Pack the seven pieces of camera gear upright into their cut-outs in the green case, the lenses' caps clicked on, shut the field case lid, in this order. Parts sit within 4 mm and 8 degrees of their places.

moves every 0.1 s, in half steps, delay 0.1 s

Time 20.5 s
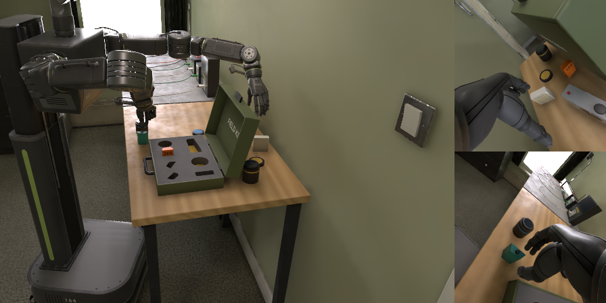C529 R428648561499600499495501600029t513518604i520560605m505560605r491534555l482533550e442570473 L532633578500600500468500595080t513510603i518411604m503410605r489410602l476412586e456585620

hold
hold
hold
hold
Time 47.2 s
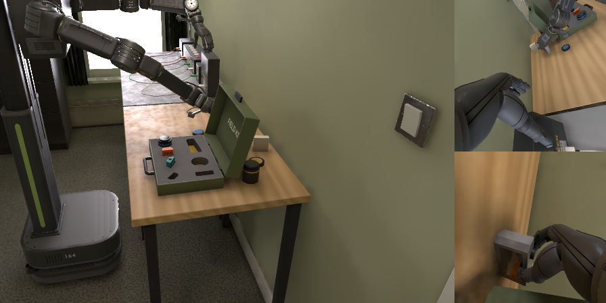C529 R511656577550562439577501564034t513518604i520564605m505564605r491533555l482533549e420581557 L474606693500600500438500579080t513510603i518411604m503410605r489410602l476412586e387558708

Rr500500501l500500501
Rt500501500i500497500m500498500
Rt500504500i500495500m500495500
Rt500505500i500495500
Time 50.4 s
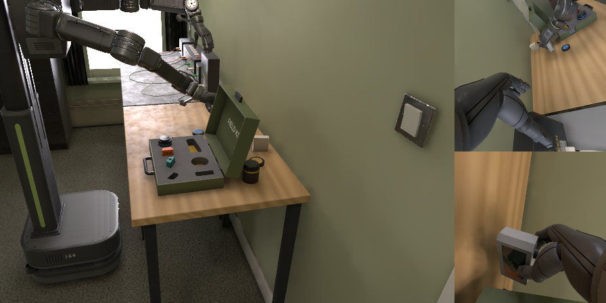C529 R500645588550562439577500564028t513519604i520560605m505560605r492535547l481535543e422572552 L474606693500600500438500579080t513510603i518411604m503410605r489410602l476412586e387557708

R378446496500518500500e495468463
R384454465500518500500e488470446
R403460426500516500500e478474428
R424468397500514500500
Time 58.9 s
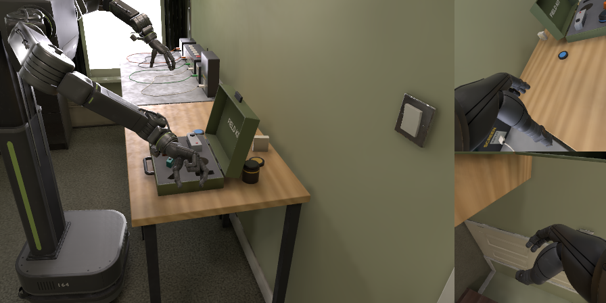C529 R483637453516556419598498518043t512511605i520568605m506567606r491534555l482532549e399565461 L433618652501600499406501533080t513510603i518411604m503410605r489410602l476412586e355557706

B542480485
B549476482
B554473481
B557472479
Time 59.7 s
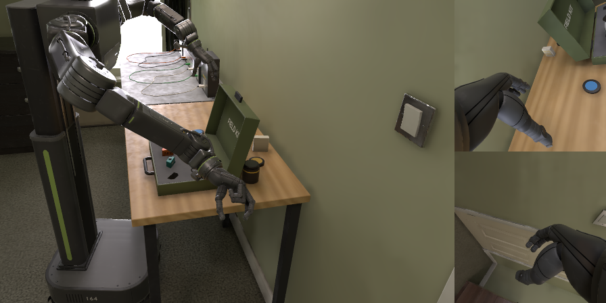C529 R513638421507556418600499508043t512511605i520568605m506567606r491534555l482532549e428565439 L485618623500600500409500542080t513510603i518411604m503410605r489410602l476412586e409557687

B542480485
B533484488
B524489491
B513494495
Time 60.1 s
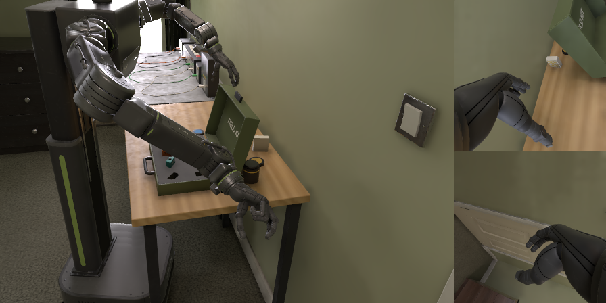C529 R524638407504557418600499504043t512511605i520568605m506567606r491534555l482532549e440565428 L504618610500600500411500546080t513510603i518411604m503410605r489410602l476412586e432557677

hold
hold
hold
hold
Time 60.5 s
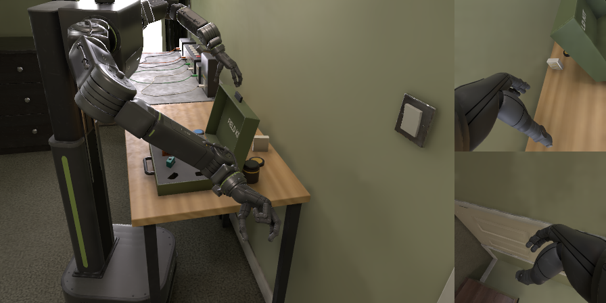C529 R524638405504556418600499503043t512511605i520568605m506567606r491534555l482532549e442565426 L505618609500600500411500547080t513510603i518411604m503410605r489410602l476412586e436557675

hold
hold
hold
hold
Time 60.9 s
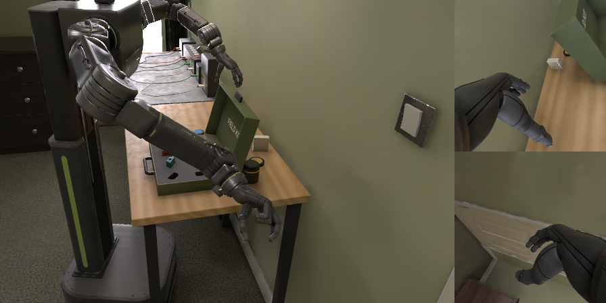C529 R525638405503557418600499503043t512511605i520568605m506567606r491534555l482532549e443565426 L506618609500600500412500547080t513510603i518411604m503410605r489410602l476412586e437557675

hold
Lr500501500
Li501500500m501500500r500517501l501507503
Li502500500r501544490l503531505
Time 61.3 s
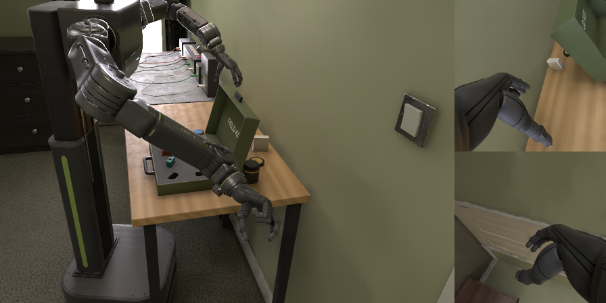C529 R524638405504557418600499503043t512511605i520568605m506567606r491534555l482532549e442565426 L505618609500600500411500547080t513510603i518411604m503410605r489411602l476412586e437557675

Lm502500500r502552464l506551488
Lr502535457l505544464
Ll504521461
Ll500502478
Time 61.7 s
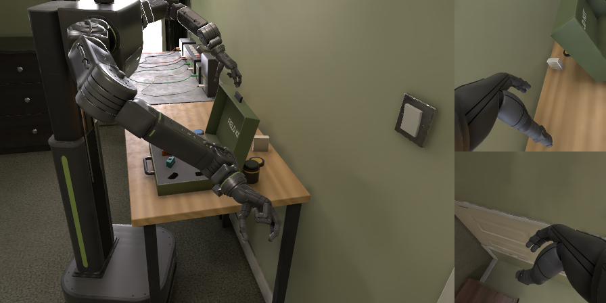C529 R525638405504557418600499503043t512511605i520568605m506567606r491534555l482532549e442565426 L505618609500600500412500547080t513510603i520411604m505410605r491467565l483468564e437557675

Ll500499493
L500498500t500498501i500505501m500503500r500499496l500500498
L501484496500496500500t500492501i500511501m500508500
L504470491501490503500t500489501i500514501m500512500l500500499
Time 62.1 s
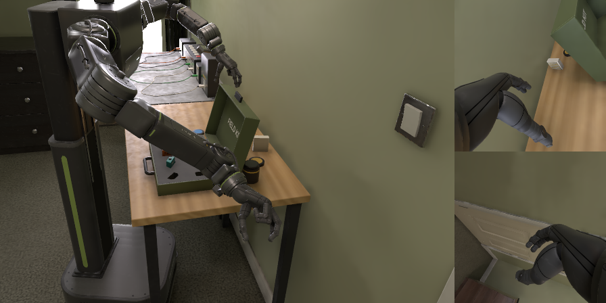C529 R525638405504557418600499503043t512511605i520568605m506567606r491534555l482532549e442565426 L506618609500600500411500547080t513509604i520415605m505412605r492466557l482467551e437557675

L512466482501476506500t500488500i500512500m500512500r500500499
L520472473502464508500t500488500i500511500m500512500
L526484464500456507500t500488500i500505500m500512500
L528494461499454509500t500493500i500504500m500505500
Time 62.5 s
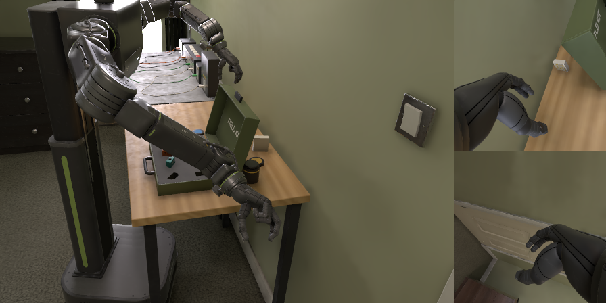C529 R524638406504556418600499503043t512511605i520568605m506567606r491534555l482532549e442565426 L508613606497600500406497534052t513494604i520431606m505428605r492466556l482467550e441555674

L528502461499452509500t500495500i500503500m500505500
L525508462499452509500t500490499i500506499m500504499r500500499l500500499
L524512463499452509500t500499500i500502500m500502500r500501500l501500500e581482450
L525514462497454508500t500493499i500504499m500504499r500500499l501500500
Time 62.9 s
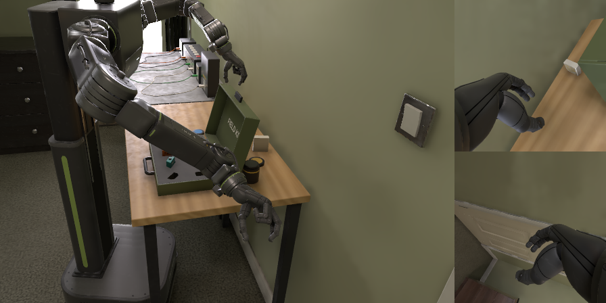C529 R525638405504557418600499503043t512511605i520568605m506567606r491534555l482532549e442565426 L512614599491600498401492507036t513484604i520436605m505435605r492466555l482467550e454552667

L524516463496452509500t500503500i500499500m500499500r500500501l500500501
L527518463496452509500
L526520464494452508500m500498501
L526522464494452508500e561494440
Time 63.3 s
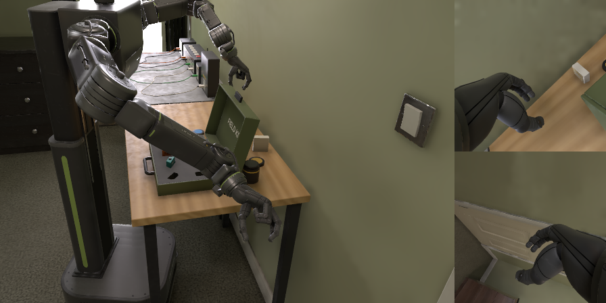C529 R525638405504557418600499503043t512511605i520568605m506567606r491534555l482532549e442565426 L517617593487599493403486480038t513486604i520435605m505435605r492466556l482467550e466550659

L524522463493454507500e557484435
L524522463494454506500r500500499e556476429
L526522464494452506500e552478429
L525524466494452506500e547484433
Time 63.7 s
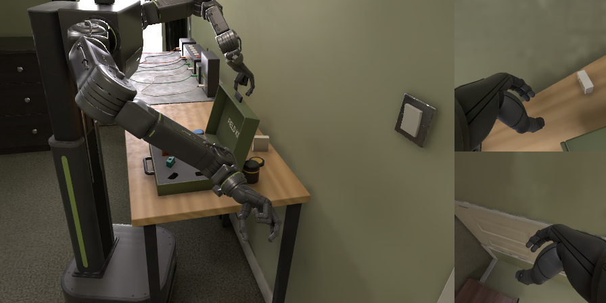C529 R525638405503557418600499503043t512511605i520568605m506567606r491534555l482532549e442565426 L521621586485598486412480456039t513487604i520435605m505434606r492466556l482467550e476548649

L525524466493452507500e543486430
L525526466491454506500e538496434
L525526466492454504500e535500437
L523526465491452503500e532504437
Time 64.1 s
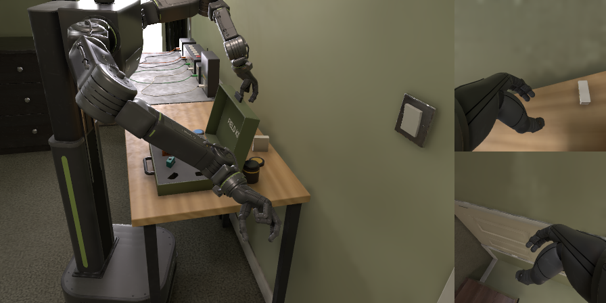C529 R525638405504557418600499503043t512511605i520568605m506567606r491534555l482532549e442565426 L526626579486596477431474433039t513487604i520435605m505434606r492466555l482467550e484546635

L523526465491452503500e529512442
L523528465489452502500e525520447
L522530467490452501500
L522530467490454501500
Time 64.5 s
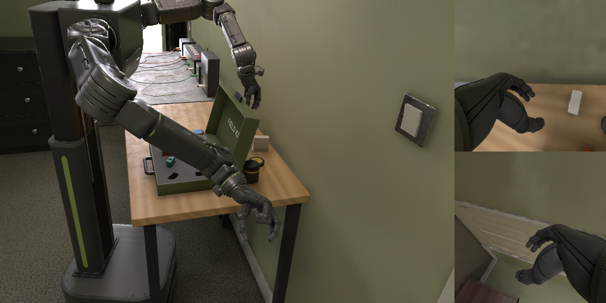C529 R525638405504557418600499503043t512511605i520568605m506567606r491534555l482532549e442565426 L530630573491595470449469419039t513487604i520435605m505434606r492466555l482467550e487547628

L522530467490454501500
L523532465490454501500
L521534464490452501500
L521538464489452498500
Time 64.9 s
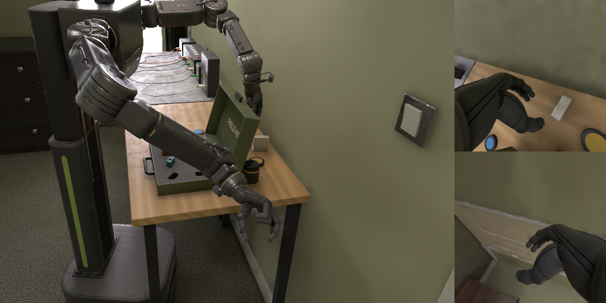C529 R525638405504557418600499503043t512511605i520568605m506567606r491534555l482532549e442565426 L535636566500593463476464410039t513487604i520435605m505434606r492466555l482467550e491554618

L520542465489452498500
L521548468491456496500e509542446
L517548475492466497500
L511546483494476498500
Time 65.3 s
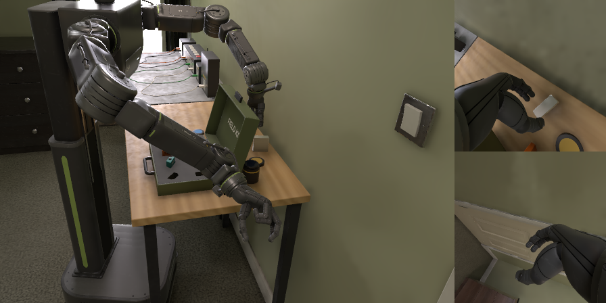C529 R525638405504557418600499503043t512511605i520568605m506567606r491534555l482532549e442565426 L539642561510591459497459409039t513487604i520435605m505434606r492466555l482467550e492560612

L503532492
L498516499498494499500
hold
hold
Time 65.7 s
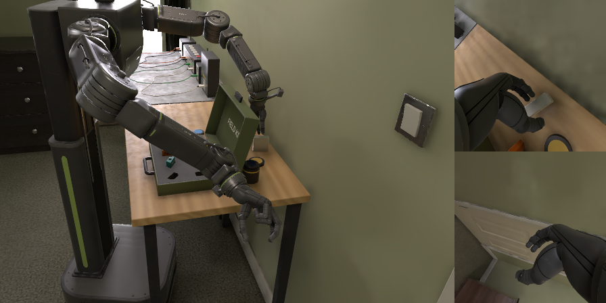C529 R525638405504557418600499503043t512511605i520568605m506567606r491534555l482532549e443565426 L540647559514590459504458409039t513487604i520435605m505434606r492466555l482467550e492564608

hold
L489506505500502500500
L483512508500504500500
L481524507
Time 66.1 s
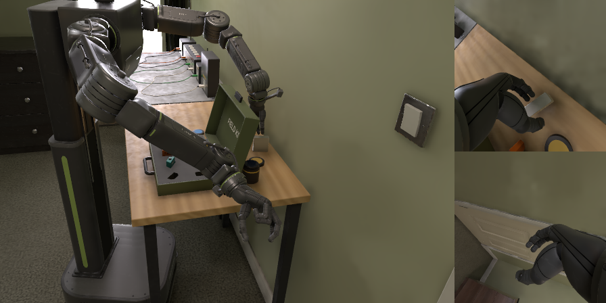C529 R525638405504557418600499503043t512511605i520568605m506567606r491534555l482532549e443565426 L539648559514590459503458409039t513487604i520435605m505434606r492466555l482467550e492564608

L487532506500504500500t500497500i500502500m500503499
L493538503i500501500m500502499l500500499
L498536503t500491499i500504500m500505499r500500499l500500498
L499524502t500499500i501500500m500500501r500500501l501500500
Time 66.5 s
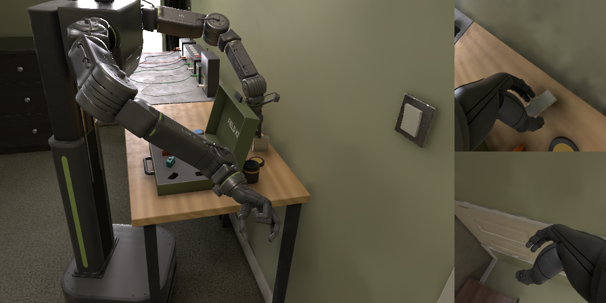C529 R525638405504557418600499503043t512511605i520568605m506567606r491534555l482532549e443565426 L537653560513590458501458409035t513484604i520436605m505436605r492466555l482467550e492567609

Lt500493500i500504500m500503500r500500499l501500500
Lt500502500i500501500m500500501r500500501l500500501
L496500502t500500501i500502500m500502500
Lt500497500i500504500m500505500
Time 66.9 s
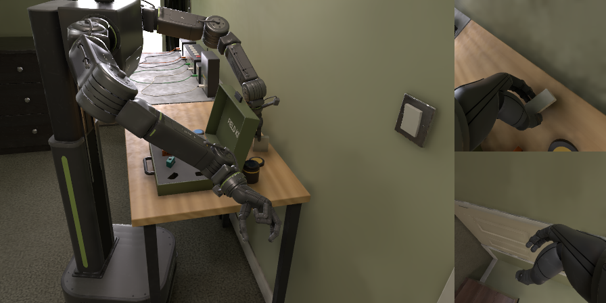C529 R525638405504557418600499503043t512511605i520568605m506567606r491534555l482532549e443565426 L537655560513590458501458409029t513481604i520439605m505439605r492466556l482467550e492569608

Lt500497500
Lt500496500i500504500m500505500
Lt500501500i500504500m499500500
Li500505500m500499500
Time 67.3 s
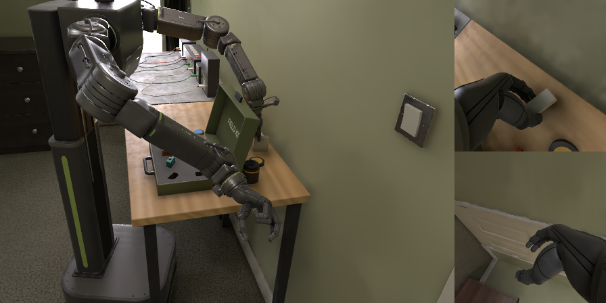C529 R525638405504557418600499503043t512511605i520568605m506567606r491534555l482532549e443565426 L537656560513590458501458409023t513479605i520443605m505443606r492466556l482467550e492569608

Lt500495499i500501500m500503499r500500499
Lt501486497i499503499m500507498r500500498l500500498
Lt502479494i499507498m500510497r500500497l501500498
Li499508497l501500498
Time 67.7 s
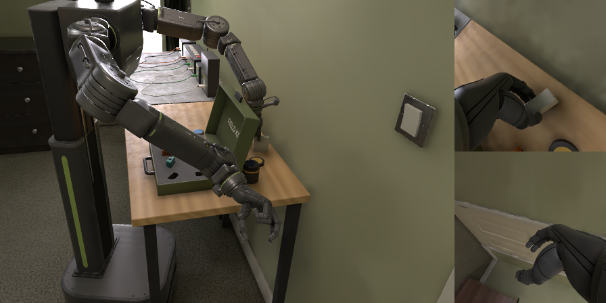C529 R525638405504557418600499503043t512511605i520568605m506567606r491534555l482532549e443565426 L537656560513590459501458409019t513476604i520444605m505444605r492466554l482467549e492569608

Li499510497m500510496r500500498l501500498
Lm499511496r500500498
Lr500500498l500500498
Lm499510496r500500498l500500498
hold
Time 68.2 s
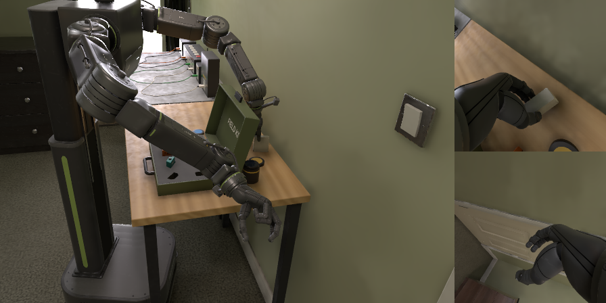C529 R525638405504557418600499503043t512511605i520568605m506567606r491534555l482532549e443565426 L537656560513590459501458409019t513476604i520445605m505445605r492467551l483467547e492569608

Lt501482494r500500498l500500498
hold
L497490501
L498476499500504500500r500499499l500499499
L498450492501512498500
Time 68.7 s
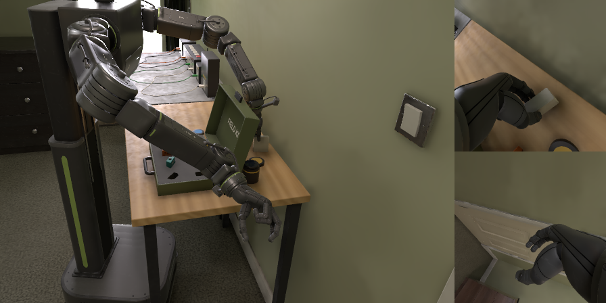C529 R525638405504557418600499503043t512511605i520568605m506567606r491534555l482532549e443565426 L537655560512590459501458409018t513476604i520445605m505445605r492466549l482467544e492568608

L499420483501526498500e504450508
L498398474503538499500e505432503
L498384470503546499500r499499499l500499499e503418499
L498380467503548499500e500410488
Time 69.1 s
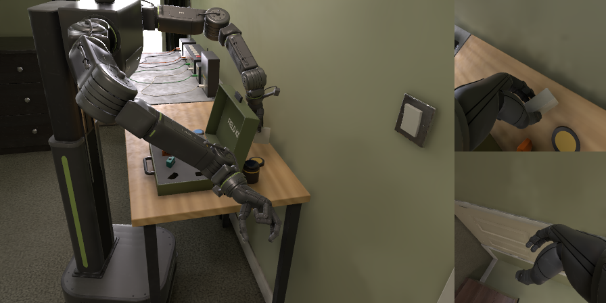C529 R525638405503557418600499503043t512511605i520568605m506567606r491534555l482532549e442565426 L537643557507590458488459410018t513476604i520445605m505445605r492466548l482466543e493562609

L499378466503550499500
L497380465503550499500
L497378465503550499500e489418483
L497382465503550499500r500499499e487422484
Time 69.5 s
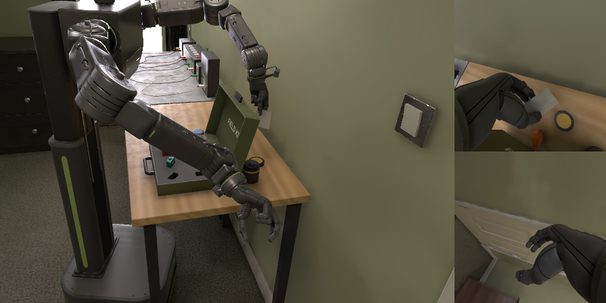C529 R525638405503557418600499503043t512511605i520568605m506567606r491534555l482532549e442565426 L537623551496591459462461416018t513476604i520445605m505445605r491465547l482465543e492548609

L495384463504550498500e485428483
L491392463504550498500e486446488
L488398461502550497500e484446485
L481406459501550498500e482444481
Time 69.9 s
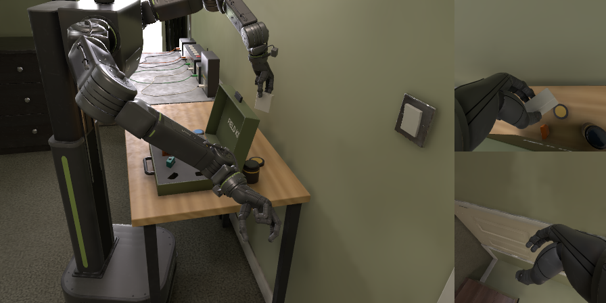C529 R525638405504557418600499503043t512511605i520568605m506567606r491534555l482532549e442565426 L536604544486592464440463429018t513476604i520445605m505445605r491464547l482465542e490535606

L476414456501550498500e483450479
L469422453501550498500
L464432450502550497500
L458446448502550497500e483466475
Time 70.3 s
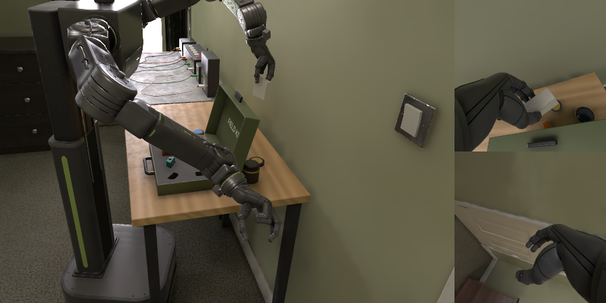C529 R525638405504557418600499503043t512511605i520568605m506567606r491534555l482532549e442565426 L532590537477593471422465449018t513476604i520445605m505445605r491464547l482465542e487527604

L450458445501550496500e483466472
L439474440499548497500e485472471
L428490435499548497500
L420508433499550497500
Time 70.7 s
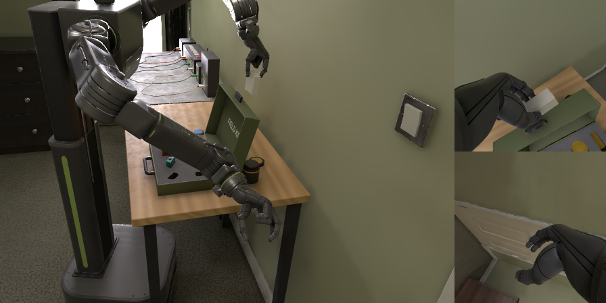C529 R525638405503557418600499503043t512511605i520568605m506567606r491534555l482532549e442565426 L523584528472594479410467473018t513476604i520445605m505445605r491464547l482465542e484521600

L415526432499550497500
L416538435499550497500
L421542441499548497500
L430546447499550497500
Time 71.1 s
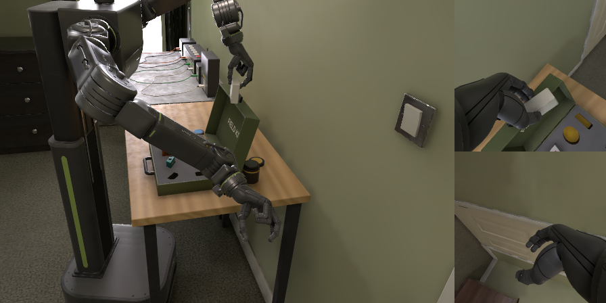C529 R525638405503557418600499503043t512511605i520568605m506567606r491534555l482532549e442565426 L510588517469594488405469499018t513476604i520445605m505445605r491464547l482465542e484521595

L440548453499550497500
L447552460499550497500
L455554466498550496500
L462558470497550498500e523564487
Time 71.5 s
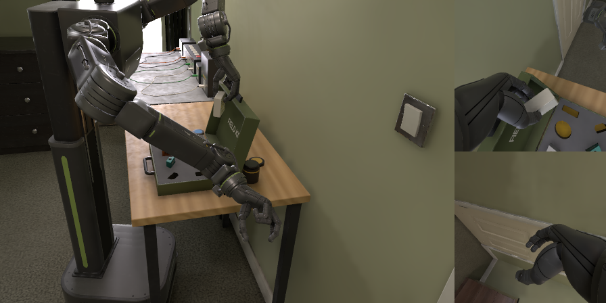C529 R525638405504557418600499503043t512511605i520568605m506567606r491534555l482532549e442565426 L500597509469595497408470526018t513476604i520445605m505445605r491464547l482465542e485525590

L467558474497550498500e530588494
L472560477497550498500e530596498
L477562480498548496500e524594499
L482564483498548496500t501483495e518590495
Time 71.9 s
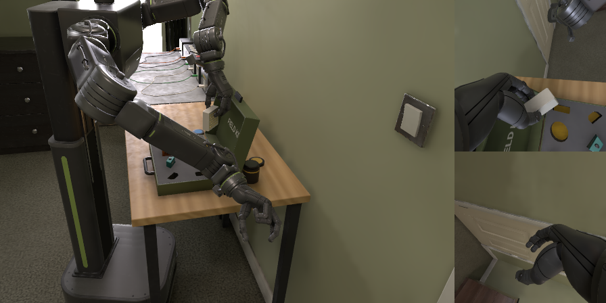C529 R525638405504557418600499503043t512511605i520568605m506567606r491534555l482532549e442565426 L494608504471595506421472555018t513476604i520445605m505445605r491464547l482465542e490541588

L483564486497548498500e513584499
L484566487497550498500e509592497
L486566488497550498500e504592501
L488568490497550498500e501594496
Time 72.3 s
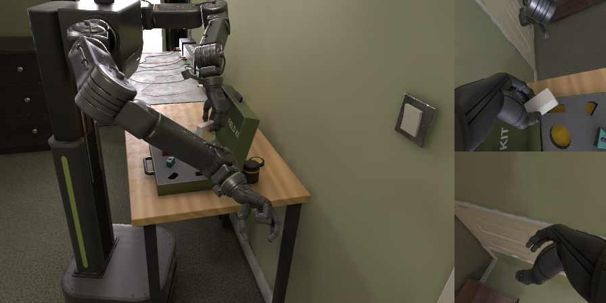C529 R525638405504557418600499503043t512511605i520568605m506567606r491534555l482532549e442565426 L492618502474596512436474573018t513476604i520445605m505445605r491464547l482465542e492551588

L488572490497550498500e494600494
L486576488497548498500e487608494
L488582490497548498500e481612490
L488582492497540498500e475606491
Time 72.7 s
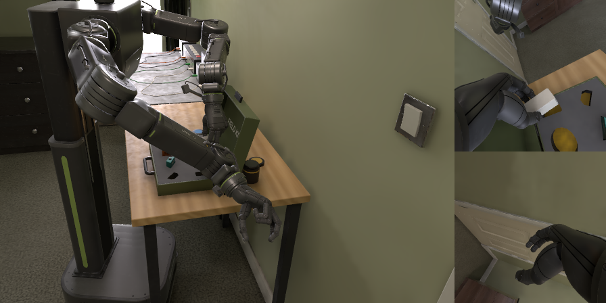C529 R525638405504557418600499503043t512511605i520568605m506567606r491534555l482532549e442565426 L491630500479596517459475588018t513476604i520445605m505445605r491464547l482465542e491567588

L492572494497528498500e474590492
L494552498498516499500e478566497
hold
L496510502
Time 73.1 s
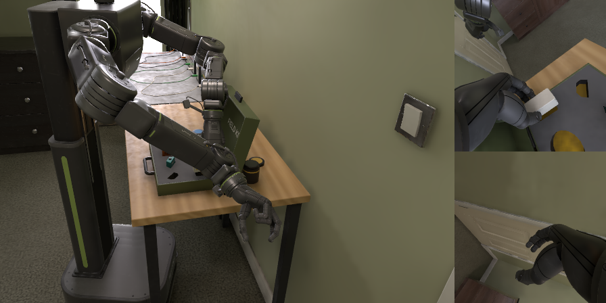C529 R525638405504557418600499503043t512511605i520568605m506567606r491534555l482532549e442565426 L490642499482597519474477594018t513476604i520445605m505445605r491464547l482465542e487584586

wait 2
L499498502
hold
L499498504499498497500
L501498506e496510502
L502498508501498496500e495514504
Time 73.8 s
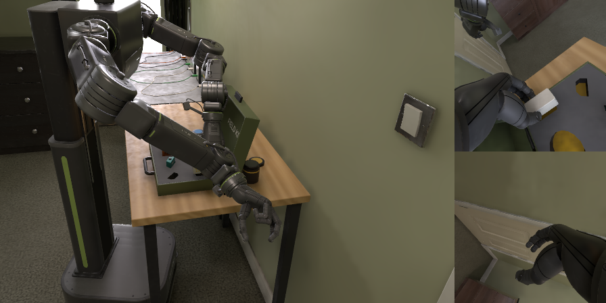C529 R525638405504557418600499503043t512511605i520568605m506567606r491534555l482532549e442565426 L490642499483597519474477594018t513476604i520445605m505445605r491464547l482465542e487585587

L503498507501498496500e493518503
L500498507501498496500e496512502
L501498506501498496500
L501498506501498496500
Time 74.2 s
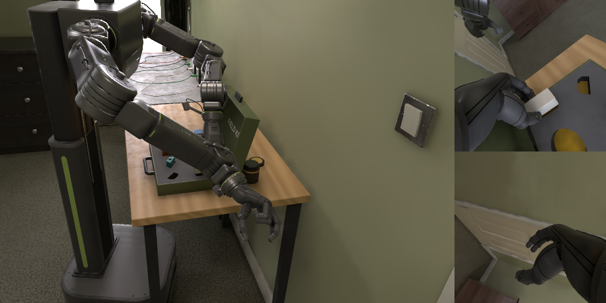C529 R525638405504557418600499503043t512511605i520568605m506567606r491534555l482532549e442565426 L491642499485597519472477593018t513476604i520445605m505445605r491464547l482465542e486587587

L501498506501498496500
L501502506
L499506504
L498510503
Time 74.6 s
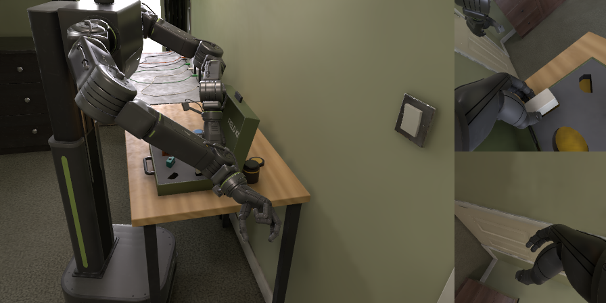C529 R525638405504557418600499503043t512511605i520568605m506567606r491534555l482532549e442565426 L491643500487597519471477593018t513476604i520445605m505445605r491464547l482465542e486587588

L498512503
L496510502
hold
hold
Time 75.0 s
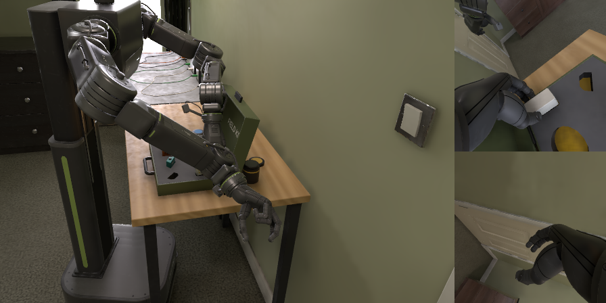C529 R525638405504557418600499503043t512511605i520568605m506567606r491534555l482532549e442565426 L491644500487597519471477593018t513476604i520445605m505445605r491464547l482465542e486588588

L499498502
L499498502
hold
L499504502
L499512502
L499522502
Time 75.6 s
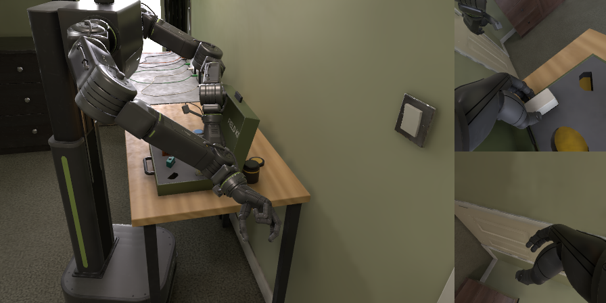C529 R525638405504557418600499503043t512511605i520568605m506567606r491534555l482532549e442565426 L491645500487597519471477593018t513476604i520445605m505445605r491464547l482465542e486588588

L496526502
L496524502
L496520502
L499514502e491516496
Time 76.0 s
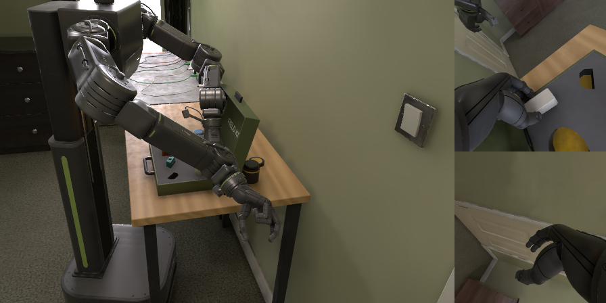C529 R525638405504557418600499503043t512511605i520568605m506567606r491534555l482532549e442565426 L491649500487597519471477593018t513476604i520445605m505445605r491464547l482465542e484591587

Le492514497
hold
hold
hold
